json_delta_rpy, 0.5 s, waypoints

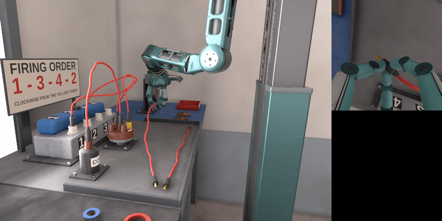R 328 -209 921, 5 -17 -98, 27 95 -15, 12, tips 0 -11 150, 13 8 151, -14 8 151. Base. Camera 98 814 1130, 19 -96 -22, -98 -19 2

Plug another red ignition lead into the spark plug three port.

{"arm": {"position": {"x": 129.5, "y": 73.1, "z": 42.8}, "rotation": {"roll": 32.2, "pitch": -5.1, "yaw": -11.2}, "grip": 0.00, "thumb": {"thumb_x": 0.0, "thumb_y": -0.5, "thumb_z": 0.1}, "index": {"index_x": -12.9, "index_y": -2.9, "index_z": -6.9}, "middle": {"middle_x": 13.0, "middle_y": -4.0, "middle_z": -6.9}}, "base": {"forward": -0.1, "left": 0.0, "turn_left": 0.0}}
